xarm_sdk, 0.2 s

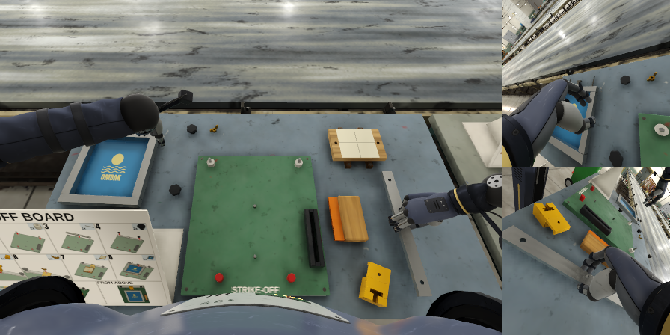R 330 -408 44, -1 0 -100, -3 100 0, 24, tips 15 28 124, 24 67 125, 6 67 125, -10 43 56, -22 42 51. L 528 273 153, 0 0 -100, -81 -58 0, 29, tips 14 -25 125, 24 -68 125, 6 -69 125, -10 -40 66, -22 -39 59. Base. Head 2 60. Camera 117 2 705, 50 2 -87, 3 -100 0
right.set_servo_cartesian([330.2, -407.6, 44.4, -179.9, -0.4, -178.1])
right.set_gripper_position(213)
right.move_thumb(15.1, 27.7, 123.9)
right.move_index(23.9, 66.7, 125.2)
right.move_middle(6.3, 66.8, 125.2)
right.move_ring(-10.0, 42.6, 55.9)
right.move_little(-22.0, 42.1, 50.5)
left.set_servo_cartesian([527.8, 273.5, 152.7, 179.8, 0.0, -54.5])
left.set_gripper_position(257)
left.move_thumb(14.4, -24.5, 124.6)
left.move_index(24.0, -68.2, 125.0)
left.move_middle(6.5, -69.0, 125.1)
left.move_ring(-9.7, -40.3, 66.1)
left.move_little(-21.6, -39.0, 59.3)
base.move(0.0, 0.0, 0.0)
head.move(1.9, 59.9)

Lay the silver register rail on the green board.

right.set_servo_cartesian([332.2, -402.6, 54.2, -179.9, -0.4, -179.1])
right.set_gripper_position(82)
right.move_thumb(18.2, 58.2, 112.0)
right.move_index(21.3, 51.1, 119.8)
right.move_middle(5.1, 51.0, 118.1)
right.move_ring(-10.5, 42.1, 56.4)
right.move_little(-21.6, 42.1, 50.4)
left.set_servo_cartesian([547.1, 267.0, 141.6, 179.8, -0.1, -54.5])
left.set_gripper_position(370)
left.move_thumb(15.4, -16.5, 124.5)
left.move_index(24.0, -77.2, 124.9)
left.move_middle(6.5, -77.0, 125.1)
left.move_ring(-9.7, -40.4, 65.6)
left.move_little(-21.4, -38.9, 59.3)
head.move(1.7, 59.8)
